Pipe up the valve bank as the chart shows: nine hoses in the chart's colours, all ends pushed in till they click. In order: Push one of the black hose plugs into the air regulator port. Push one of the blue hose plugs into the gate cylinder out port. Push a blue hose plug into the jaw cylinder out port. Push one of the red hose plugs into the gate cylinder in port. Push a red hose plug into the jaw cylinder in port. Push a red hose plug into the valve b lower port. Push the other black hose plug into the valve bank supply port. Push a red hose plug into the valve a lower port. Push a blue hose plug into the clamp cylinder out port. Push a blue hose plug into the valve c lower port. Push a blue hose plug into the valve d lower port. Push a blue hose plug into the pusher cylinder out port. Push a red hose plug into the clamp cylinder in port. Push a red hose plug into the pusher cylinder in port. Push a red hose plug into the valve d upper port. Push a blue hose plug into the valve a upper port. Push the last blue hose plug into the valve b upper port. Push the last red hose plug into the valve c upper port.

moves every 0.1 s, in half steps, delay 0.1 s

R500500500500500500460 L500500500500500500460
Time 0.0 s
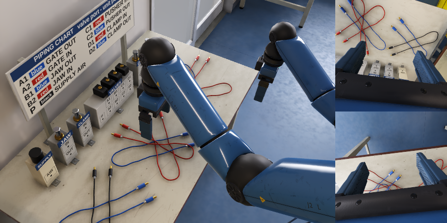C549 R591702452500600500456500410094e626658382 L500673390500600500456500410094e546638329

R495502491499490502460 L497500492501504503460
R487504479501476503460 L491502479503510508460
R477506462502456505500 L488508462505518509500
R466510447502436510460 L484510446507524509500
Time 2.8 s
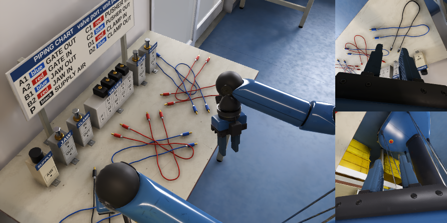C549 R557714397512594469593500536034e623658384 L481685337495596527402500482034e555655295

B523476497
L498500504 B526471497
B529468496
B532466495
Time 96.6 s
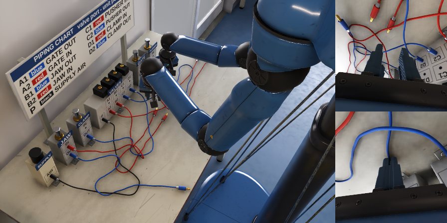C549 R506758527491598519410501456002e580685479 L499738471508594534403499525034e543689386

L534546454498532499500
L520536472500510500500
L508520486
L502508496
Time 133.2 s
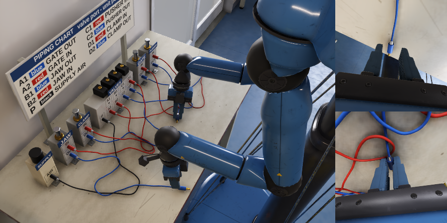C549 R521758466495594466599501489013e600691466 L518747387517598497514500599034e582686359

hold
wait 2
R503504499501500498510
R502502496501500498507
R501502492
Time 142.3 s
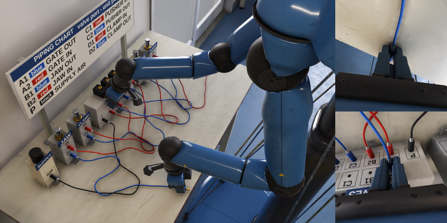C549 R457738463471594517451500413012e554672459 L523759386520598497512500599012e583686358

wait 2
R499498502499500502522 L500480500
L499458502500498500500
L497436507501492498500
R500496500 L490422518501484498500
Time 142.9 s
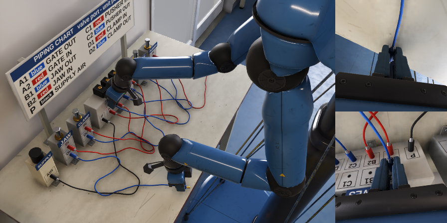C549 R457738464470594516451500413018e554673459 L523752387520598498510500599013e584686358

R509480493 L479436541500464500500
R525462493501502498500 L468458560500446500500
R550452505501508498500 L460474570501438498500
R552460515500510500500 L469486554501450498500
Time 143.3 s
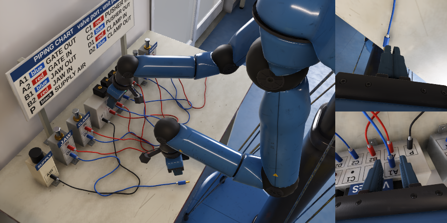C549 R460733463470594517450500413034e557675459 L518741395520598503485500599004e579687358

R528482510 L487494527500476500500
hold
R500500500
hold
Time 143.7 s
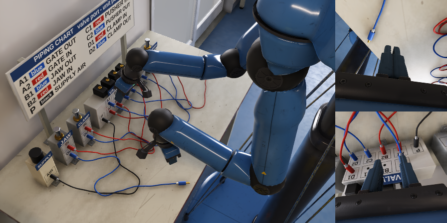C549 R466728465471594518447500415034e563679460 L514739402519598507462500593004e573689360

R507498503 L501502498500502500528
R526496515 L503504493501506498500
R548496531500504500500 L508508486501512498500
R569498553500514500500 L511512479501516498500
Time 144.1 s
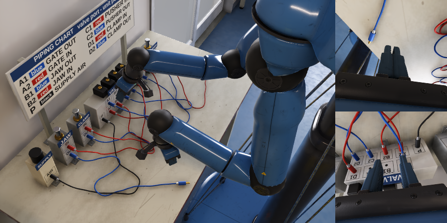C549 R469728466471594518447500415034e565680461 L514739401520598507465500594004e573689360

R584502569500522500500 L512514477501518498500
R590510576500528500500 L513514475502520496500
R588514580501532498500 L511516474502520496500
R585512581501534498500 L510518476499518497500
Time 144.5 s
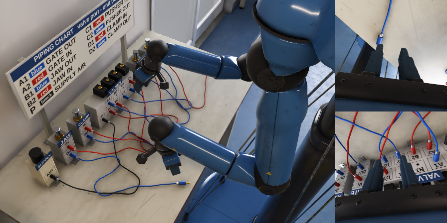C549 R489729482475594523432499427034e584688465 L517743396523597505480500598032e577688360

R588512580500534500500 L511518479499518497500
R588514580502534501500 L511522483501514498500
R588514580503534499500 L511524489501508498500
R588512580501534498500 L511526494
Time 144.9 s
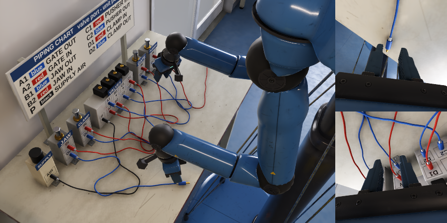C549 R506731498480594528417499444034e594690466 L519747392525597503491500600032e578688360

R588512580500532500500 L510528498500502500500
R588512580501532498500 L508530501
R588512580501534498500 L506528500
R588512580503534499500 L506524500
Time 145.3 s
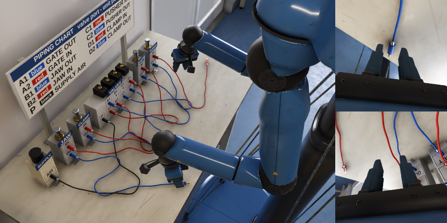C549 R525734516488594531406500466034e604691465 L521753391526596502493500600032e580687360

R588514580503532499500 L504520500
R588514580500532500500 L502514501
R584518578500530500500 L502508501499500502474
R573532576503524499500
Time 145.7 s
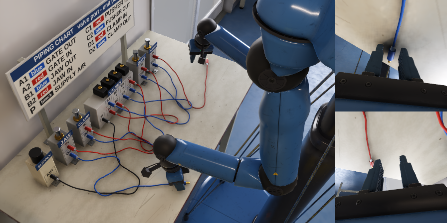C549 R545737534496594533400499491034e608691464 L522758391526597502493500600032e580687359

R557542567503516499500 L500500500500500500500
R536542548501508498500
R518530529
R505514513
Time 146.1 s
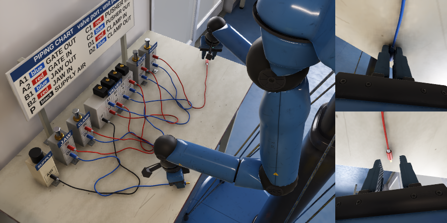C549 R558745548501594534400500504034e607691465 L523759391526597502493500600012e580687359

hold
hold
hold
L500476500
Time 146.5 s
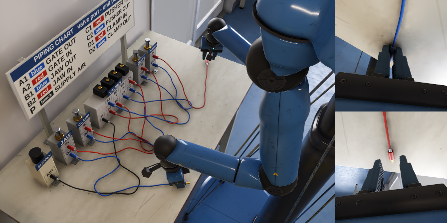C549 R559747549502594534400500504034e607691466 L523759391526597502493500600012e580687359

L499448502500498500500
L491426516500486500500
L481416535499468497500
L466434562499446497500
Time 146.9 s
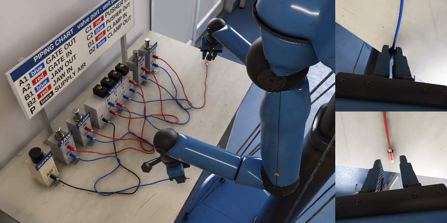C549 R559747549502594534400500504034e607691466 L522748393525597503488500599012e580687359

L453464582500426500500
L445478590500418500500
L445482592503416499500
L445482592502416501500
